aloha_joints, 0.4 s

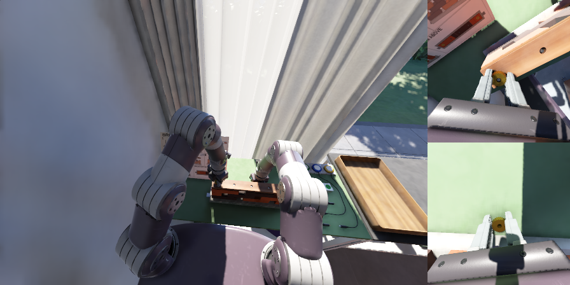R joints 2 60 29 74 0 17 162, 472 -204 16, 0 0 -100, 26 -97 0, 26. L joints -26 38 7 116 0 19 166, 384 33 187, 0 0 -100, -65 -76 0, 27. Torso joints 817. Base. Camera 22 9 891, 66 8 -74, 12 -99 0
[-0.451, 0.657, 0.120, 2.023, -0.007, 0.337, 2.889, 0.28, 0.038, 1.041, 0.511, 1.288, 0.008, 0.299, 2.831, 0.28, 0.817, 0.000, 0.000, 0.000]

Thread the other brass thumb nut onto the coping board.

[-0.453, 0.658, 0.122, 2.024, -0.003, 0.334, 2.888, 0.00, 0.041, 0.793, 0.506, 1.453, 0.007, 0.386, 2.829, 0.00, 0.817, 0.000, 0.000, 0.000]
